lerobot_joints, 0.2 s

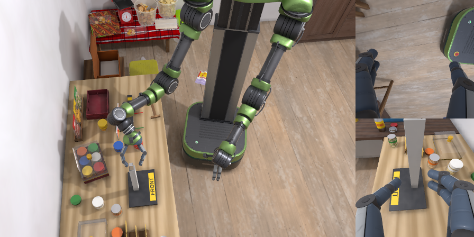R joints 35 28 76 62 -99 31, 703 -433 177, 81 16 -56, 24 -97 8, 48, tips 0 -33 146, 12 32 147, -12 32 147. L joints -23 42 35 16 -114 25, 566 -19 -14, 0 0 -100, -100 0 0, 126, tips 0 75 145, 12 -74 147, -12 -74 147. Torso joints 595. Base. Camera 1348 -169 1561, -56 -5 -83, -13 99 3
{"right_j1.pos": 34.6, "right_j2.pos": 28.4, "right_j3.pos": 75.6, "right_j4.pos": 62.3, "right_j5.pos": -98.6, "right_j6.pos": 31.3, "right_grip.pos": 38, "right_thumb_x.pos": 0.0, "right_thumb_y.pos": -33.4, "right_thumb_z.pos": 145.7, "right_index_x.pos": 11.5, "right_index_y.pos": 31.7, "right_index_z.pos": 147.1, "right_middle_x.pos": -11.5, "right_middle_y.pos": 31.8, "right_middle_z.pos": 147.0, "left_j1.pos": -23.3, "left_j2.pos": 41.8, "left_j3.pos": 35.5, "left_j4.pos": 16.1, "left_j5.pos": -114.1, "left_j6.pos": 25.0, "left_grip.pos": 100, "left_thumb_x.pos": 0.0, "left_thumb_y.pos": 75.2, "left_thumb_z.pos": 145.4, "left_index_x.pos": 11.5, "left_index_y.pos": -74.1, "left_index_z.pos": 146.5, "left_middle_x.pos": -11.5, "left_middle_y.pos": -74.1, "left_middle_z.pos": 146.5, "t1.pos": 595.2, "forward.pos": 0.0, "left.pos": 0.0, "turn_left.pos": 0.0}

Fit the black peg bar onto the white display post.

{"right_j1.pos": 36.5, "right_j2.pos": 24.6, "right_j3.pos": 82.7, "right_j4.pos": 56.5, "right_j5.pos": -103.5, "right_j6.pos": 22.0, "right_grip.pos": 39, "right_thumb_x.pos": 0.0, "right_thumb_y.pos": -33.9, "right_thumb_z.pos": 145.7, "right_index_x.pos": 11.5, "right_index_y.pos": 32.3, "right_index_z.pos": 147.2, "right_middle_x.pos": -11.5, "right_middle_y.pos": 32.3, "right_middle_z.pos": 147.0, "left_j1.pos": -23.3, "left_j2.pos": 41.9, "left_j3.pos": 35.4, "left_j4.pos": 16.1, "left_j5.pos": -114.0, "left_j6.pos": 25.0, "left_grip.pos": 100, "left_thumb_x.pos": 0.0, "left_thumb_y.pos": 75.2, "left_thumb_z.pos": 145.4, "left_index_x.pos": 11.5, "left_index_y.pos": -74.1, "left_index_z.pos": 146.5, "left_middle_x.pos": -11.5, "left_middle_y.pos": -74.1, "left_middle_z.pos": 146.5, "t1.pos": 595.2, "forward.pos": 0.0, "left.pos": 0.0, "turn_left.pos": 0.0}
